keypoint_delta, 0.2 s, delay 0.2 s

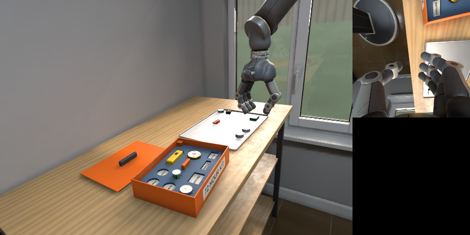R 277 289 804, 0 100 0, -72 0 69, 43, tips 0 -34 176, 30 32 178, 0 32 179, -30 32 178. Base. Camera 484, -3 35 94, 100 9 0

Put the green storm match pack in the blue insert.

R500500500503500497496500503t500500500i500500500m500500500r500500500 B518498366
